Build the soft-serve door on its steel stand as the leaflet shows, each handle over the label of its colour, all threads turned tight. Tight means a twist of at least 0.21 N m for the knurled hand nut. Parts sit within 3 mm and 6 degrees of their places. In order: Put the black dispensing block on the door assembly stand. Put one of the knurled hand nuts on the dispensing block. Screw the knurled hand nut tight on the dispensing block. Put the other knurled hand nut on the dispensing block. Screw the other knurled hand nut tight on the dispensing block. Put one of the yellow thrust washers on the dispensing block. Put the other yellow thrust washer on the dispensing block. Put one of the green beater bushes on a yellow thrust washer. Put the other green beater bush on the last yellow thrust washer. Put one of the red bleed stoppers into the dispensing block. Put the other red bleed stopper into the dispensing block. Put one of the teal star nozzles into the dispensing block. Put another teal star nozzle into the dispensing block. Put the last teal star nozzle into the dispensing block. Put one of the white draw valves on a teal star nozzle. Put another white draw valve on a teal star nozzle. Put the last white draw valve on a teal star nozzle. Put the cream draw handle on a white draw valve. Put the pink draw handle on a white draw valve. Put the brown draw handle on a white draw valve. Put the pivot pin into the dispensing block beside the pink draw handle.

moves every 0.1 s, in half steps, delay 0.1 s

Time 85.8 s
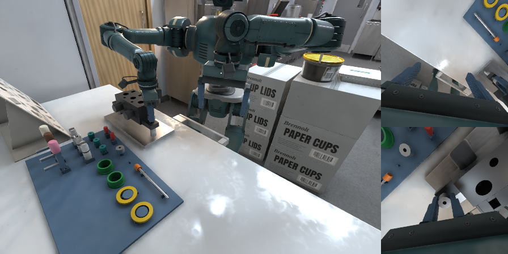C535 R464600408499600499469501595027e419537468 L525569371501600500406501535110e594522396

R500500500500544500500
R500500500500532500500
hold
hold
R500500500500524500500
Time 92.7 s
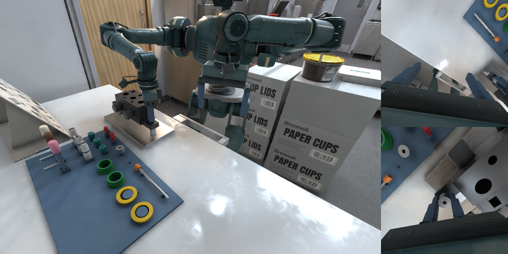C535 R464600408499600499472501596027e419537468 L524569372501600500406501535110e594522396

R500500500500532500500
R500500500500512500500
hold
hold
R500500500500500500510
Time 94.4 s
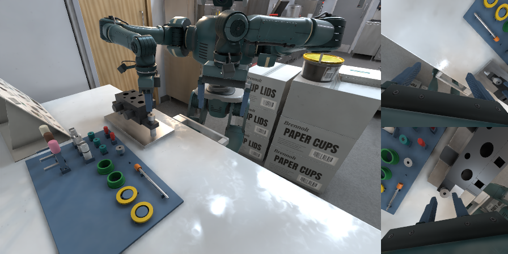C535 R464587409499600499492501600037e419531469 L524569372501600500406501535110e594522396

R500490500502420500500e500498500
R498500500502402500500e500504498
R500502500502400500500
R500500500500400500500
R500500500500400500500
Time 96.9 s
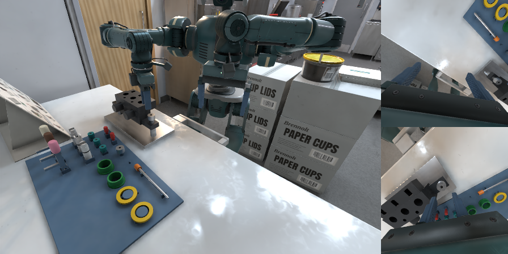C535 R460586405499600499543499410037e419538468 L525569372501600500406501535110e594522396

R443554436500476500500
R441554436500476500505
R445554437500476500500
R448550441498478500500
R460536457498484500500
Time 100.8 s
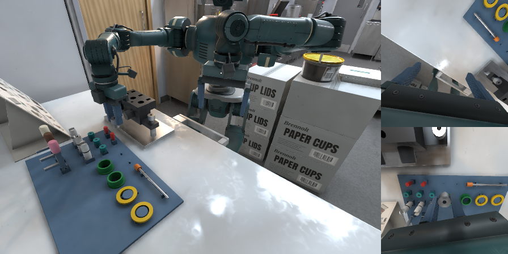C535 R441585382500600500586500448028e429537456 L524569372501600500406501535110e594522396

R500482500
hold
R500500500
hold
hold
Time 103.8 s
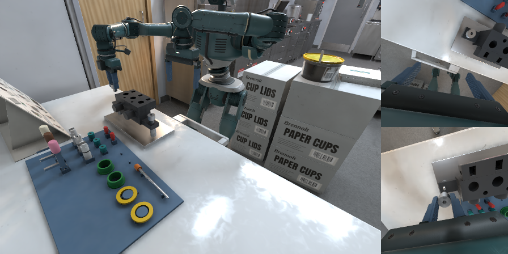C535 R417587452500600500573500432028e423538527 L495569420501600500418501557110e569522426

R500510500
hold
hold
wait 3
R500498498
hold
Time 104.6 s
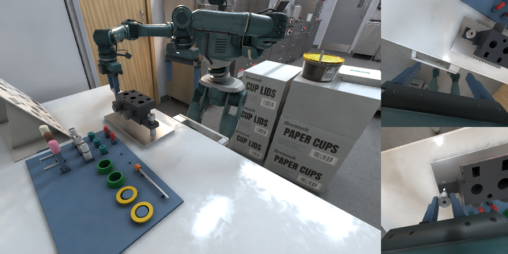C535 R417590452500600500573500432028e423540527 L495569420501600500418501557110e569522426

hold
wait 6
R500512502500500502500
R499524504498500502500
R500524502
R502518500
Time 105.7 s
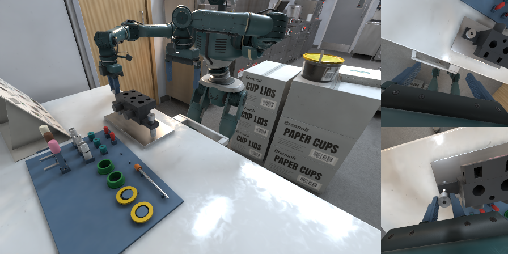C535 R417593452499600499573500432028e422541528 L495569420501600500418501557110e569522426

R502516500
R500516500
R498514500
R500512500
R500506500500500502500
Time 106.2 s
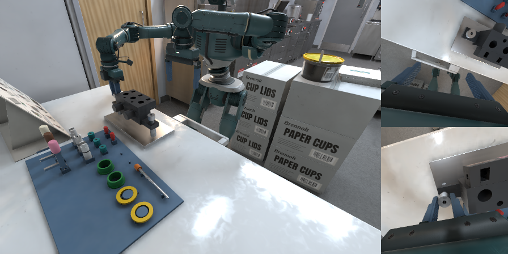C535 R417598452499600499573500432028e422543528 L495569420501600500418501557110e569522426

hold
hold
hold
R500500500500546500500
R500500500500590500500
R500500500498604500500
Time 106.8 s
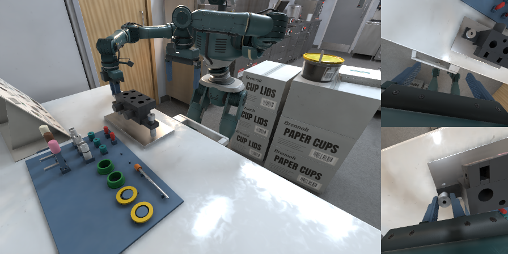C535 R417598452499600499562500422028e422544528 L495569420501600500418501557110e569522426

R500500500498606500500
R500500500498606500500
R500500500498606500500
R500500500498606500500
R500500500498606500500
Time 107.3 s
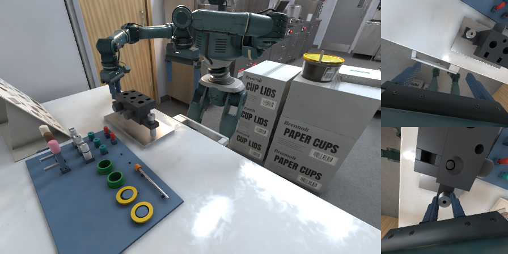C535 R417599452499600500467499406028e422544528 L495569420501600500418501557110e569522426

R500500500496606499500e497494504 Le500500500
R500500500496606501500
R498500500498606502500
R498500500498608500500
R498500500498608500500
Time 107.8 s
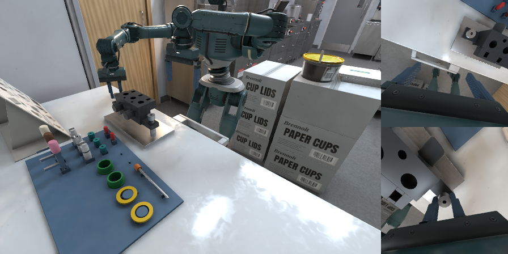C535 R417599452499600499402499479028e422543528 L495569420501600500418501557110e569522426

R498500500498606500500
R500500500498606500500
R498500500498606500500
R498500500500606500500
R498500500500608500500
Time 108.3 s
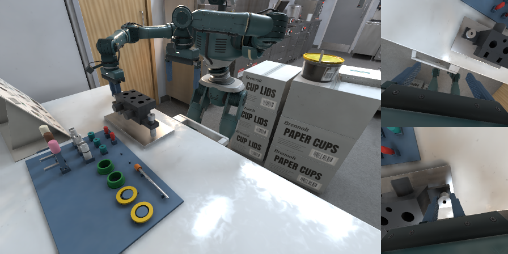C535 R417599452499600499431500572028e422544528 L495569420501600500418501557110e569522426

R498500500498606500500
R498500500498606500500e500494502
R498500500498606500500
R498500500498606500500
R498500500498606500500
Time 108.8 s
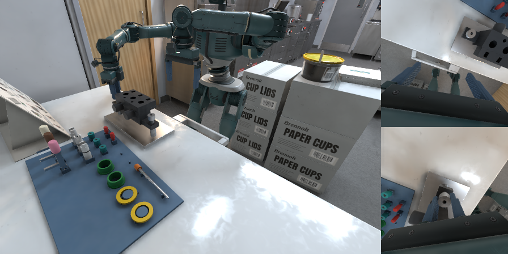C535 R417599452499600499526501597028e422543528 L495569420500600500418501557110e569521426

R498500500498608500500
R498502500498608500500
R498502500498598502510
R498502500498562502509
hold
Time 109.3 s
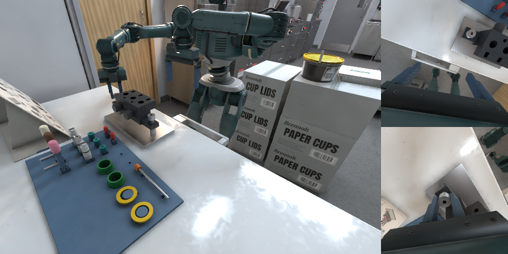C535 R417599452499600499595501531030e422543528 L495569420501600500418501557110e569521426

R502500500
hold
hold
hold
R500500500500456500500
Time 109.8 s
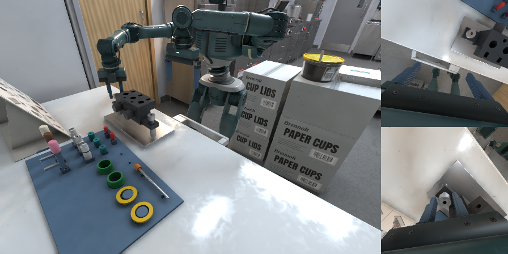C535 R417599452499600499598502522037e422543528 L495569420501600500418501557110e569521426

R500500500502414500500
R500500500502400500500
R500500500502398500500
R500500500500396500500
R500500500500398500500
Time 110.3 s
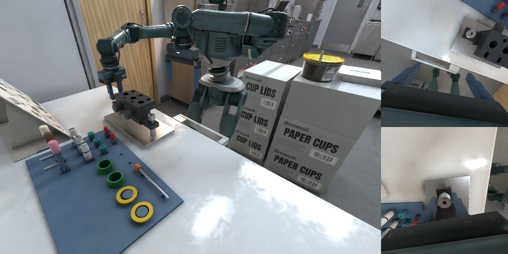C535 R417599452499600499550501586037e422544528 L495569420501600500418501557110e569521426

R500500500502400500500
R500500500502398502500
R500500500500398502500
R500500500500396500500
R500500500502398500500
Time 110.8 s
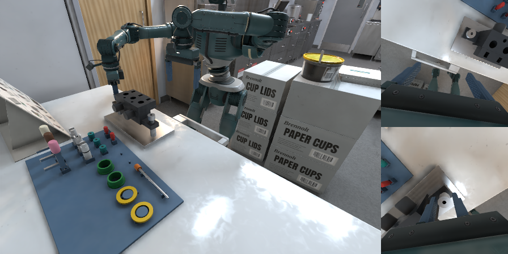C535 R417599452499600499456501590037e422544528 L495569420501600500418501557110e569521426

R500500500502400500500
R500500500500398500500
R500500500500396500500
R498500500502398502500
R500500500502398502500
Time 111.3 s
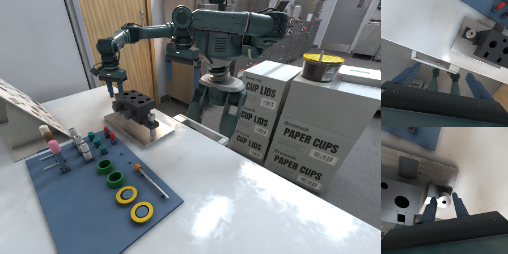C535 R417599452499600499401499514037e422544528 L495569420501600500418501557110e569521426

R500500500502398500500
R500500500500398500500
R500500500500398500500
R500500500502398500500
R500500500502398500500
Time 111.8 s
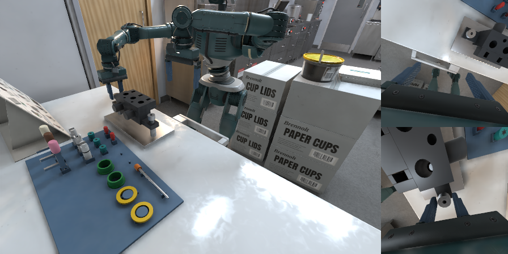C535 R417599452499600499433498426037e422544528 L495569420501600500418501557110e569521426

R500500500502398500500
R500500500502398500500
R500500500502396500500
R500500500500400500500
R500500500500398500500
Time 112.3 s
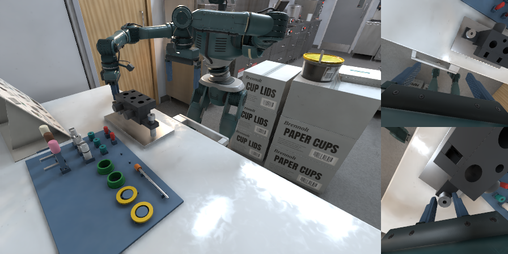C535 R417599452499600499525499403037e422544528 L495569420501600500418501557110e569521426

R500500500502396500500
R500500500502404500500
R500500500500442500500
R500500500500480500500
hold
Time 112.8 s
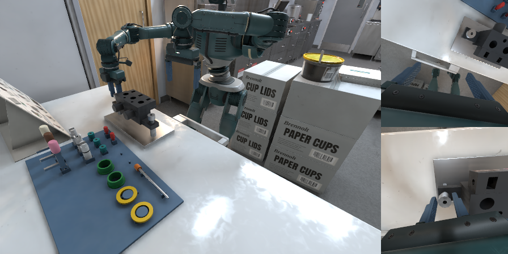C535 R417599452499600499584500446037e422545528 L495569420501600500418501557110e569521426

R500500500500500500463
hold
hold
hold
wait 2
R498500502500544500500e498492500
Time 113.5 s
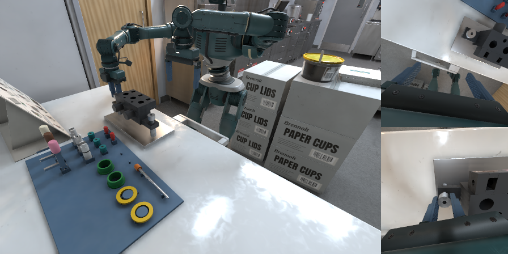C535 R417599452499600499585500447028e422545528 L495569420501600500418501557110e569521426

R498500502500588500500
R498500502500602500500
R500500500498604500500
R500500500498604500500
R498500502498604500500
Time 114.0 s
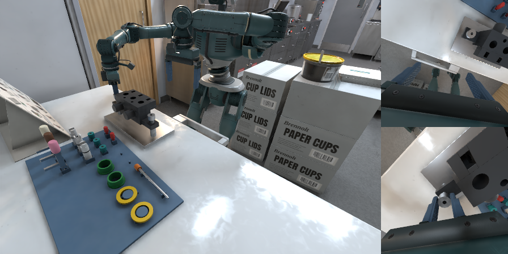C535 R417599452499600499529499404028e422544528 L495569420501600500418501557110e569522426

R498500502498602500500
R498500502498602500500
R498500500498602500500
R498500500498602500500
R498500500498604500500
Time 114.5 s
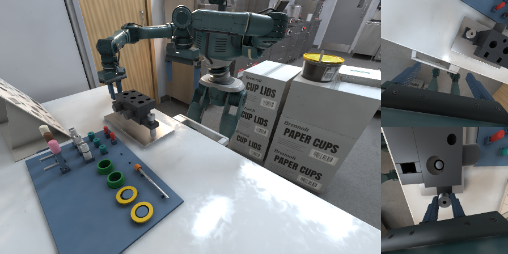C535 R417599452499600500436499423028e422544528 L495569420501600500418501557110e569522426

R498500502498602502500e497492504 Le500502500
R498500502498602502500
R498500502498604502500
R498500502498602502500
R498500502498604500500
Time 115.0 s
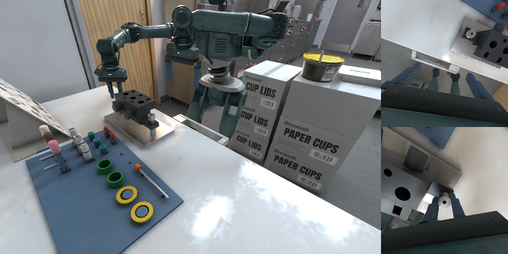C535 R417599452499600499401499511028e422543528 L495569420501600500418501557110e569522426

R498500502500604500500
R498500502500602500500
R498500502500602500500
R498500502500602500500
R498500502498604500500
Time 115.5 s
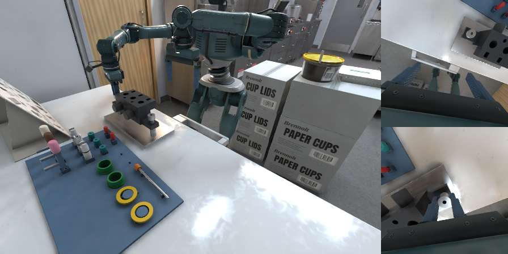C535 R417599452499600499454500589028e422544528 L495569420501600500418501557110e569522426

R498500502498604500500
R498500502498602500500
R500500502498602500500e500492502 Le500502500
R500500500498604500500
R498500500498604500500
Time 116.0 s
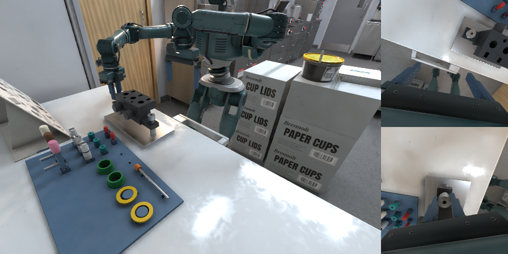C535 R417599452499600499548501588028e422543528 L495569420500600500418501557110e569522426

R498500502498602500500
R498500502498594500510
R498500502498558500500
hold
R502500498
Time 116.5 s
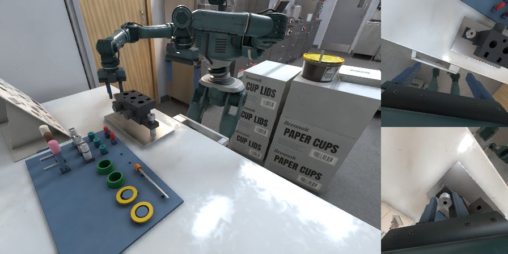C535 R417599453499600499597501522038e422543528 L495569420501600500418501557110e569522426

R502500498500500500500
hold
hold
R500500500500456500500
R500500500502412502500
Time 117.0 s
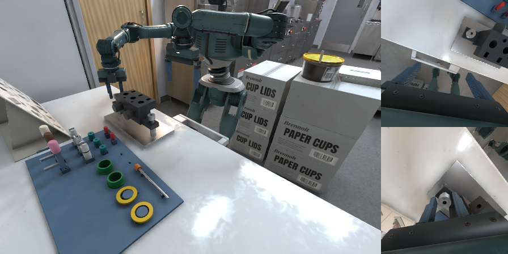C535 R417599452499600499598501521038e422543528 L495569420501600500418501557110e569522426

R500500500502398502500
R500500500502398500500
R500500500500398500500
R500500500500398500500
R500500500502398500500
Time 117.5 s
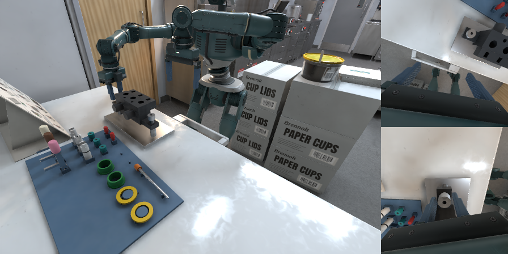C535 R417599452499600499543502590038e422544528 L495569420501600500418501557110e569522426

R500500500502398500500
R500500500500396500500
R500500500500398502500
R500500500500400502500
R500500500502398500500
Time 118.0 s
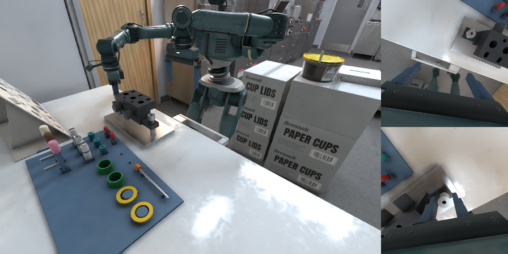C535 R417599452499600499449500586038e422544528 L495569420501600500418501557110e569522426

R500500500502396500500
R500500500500396500500
R500500500500398500500
R500500500502398500500
R500500500502398500500e500494500
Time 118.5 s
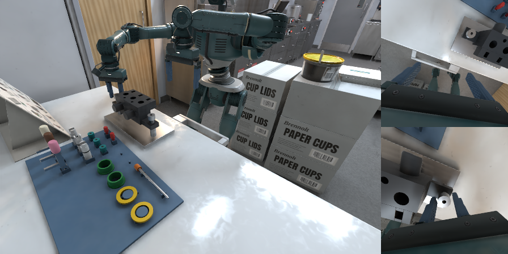C535 R417599452499600499400499505038e422544528 L495569420501600500418501557110e569522426

R500500500500398500500
R500500500500398500500
R500502500502400502500
R500500500502398502500
R500500500502398500500
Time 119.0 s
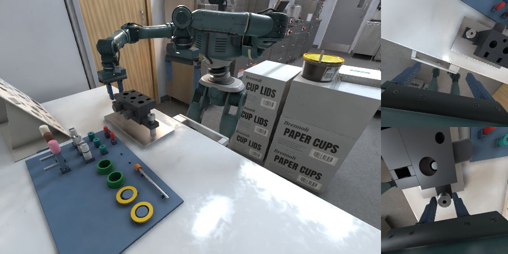C535 R417599452499600499440498420038e422544528 L495569420501600500418501557110e569522426

R500500500502398500500
R500500500500398500500
R500500500500398500500
R500500500502398500500
R500500500502398500500
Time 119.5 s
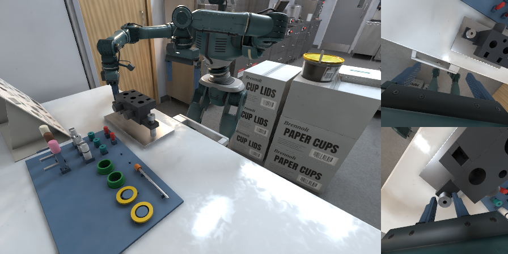C535 R417599452499600498534499406038e422544528 L495569420501600500418501557110e569522426

R500500500502404500500
R500500500500440500500
hold
hold
R498500500500500500462
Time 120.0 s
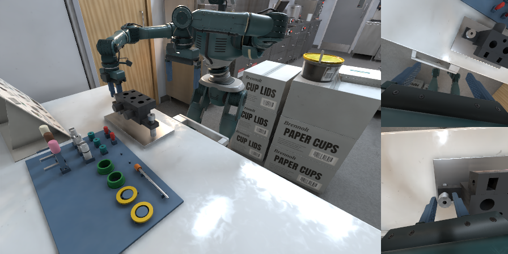C535 R417599452499600499584500446038e422544528 L495569420501600500418501557110e569522426

hold
hold
hold
hold
hold
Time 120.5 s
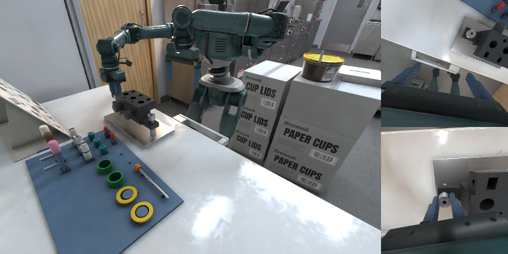C535 R417599452499600499584500446026e422544528 L495569420501600500418501557110e569522426

R500500502500544500500
R500500502500588500500
R500500502500602500500
R500500502500604500500e500494500
R500500502498606500500
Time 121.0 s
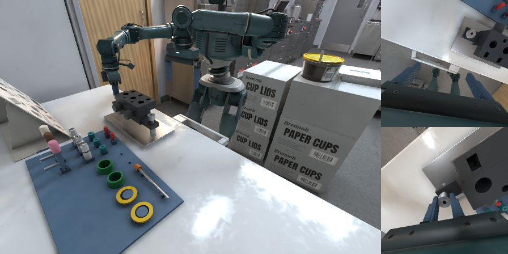C535 R417599452499600499538499407026e422544528 L495569420501600500418501557110e569522426

R500500502498604500500
R500500500498602500500
R500500500498602500500
R500500500498604500500
R500500500496602499500
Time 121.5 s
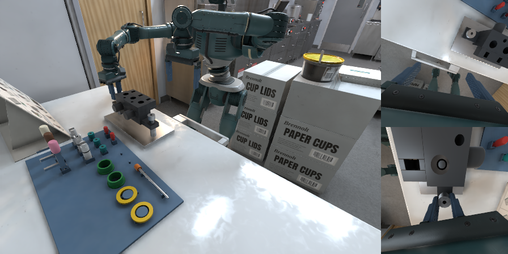C535 R417599452499600500443499417026e422544528 L495569420501600500418501557110e569522426

R500500500496602499500
R500500500498602500500
R498500500498602502500e497494504
R498500500498602502500
R498500500498604502500
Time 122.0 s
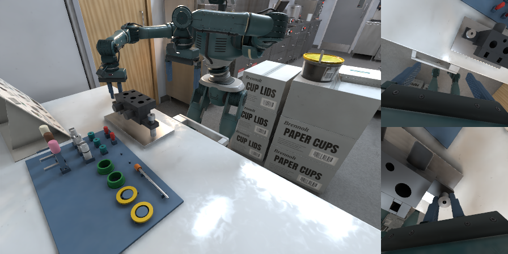C535 R417599452499600499400499501026e422544528 L495569420501600500418501557110e569522426

R498500500498602502500
R498500500498602502500
R498500500498602500500
R498500500498602500500
R498500500498602502500
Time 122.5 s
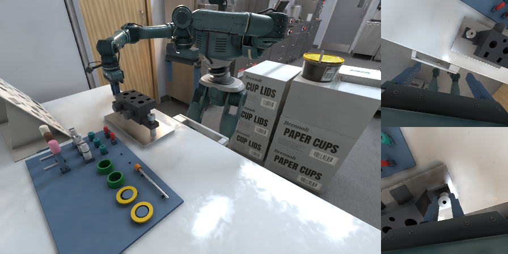C535 R417599452499600499446500584026e422544528 L495569420500600500418501557110e569522426

R498500500498602502500
R498500500498602500500e497494504
R498500502498602500500
R498500502498604500500
R498500502498602500500
